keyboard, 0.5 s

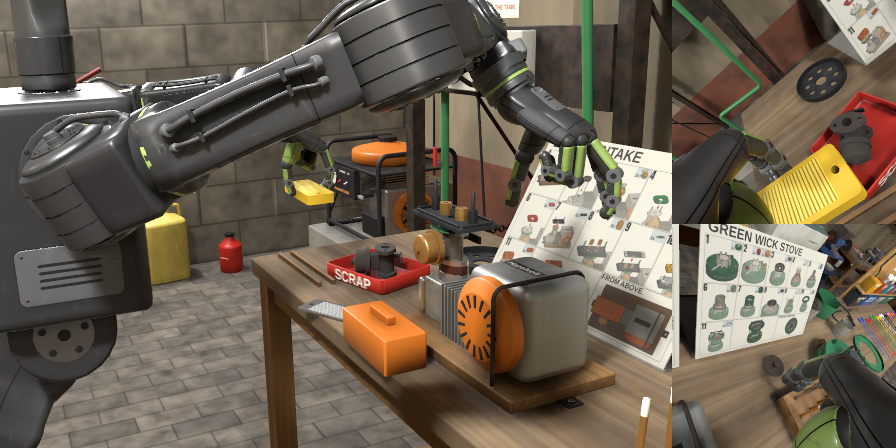R 255 211 866, 0 100 0, 85 0 -53, 96, tips 15 -9 124, 23 103 125, 6 103 125, -10 41 66, -21 39 60. L -64 304 1432, 0 100 1, -92 0 -39, 49, tips 15 -14 124, 24 -78 126, 7 -78 125, -10 -43 56, -22 -42 51. Base. Camera 474, -1 26 97, 100 4 0

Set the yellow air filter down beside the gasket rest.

L> a30 f94 w38 x14
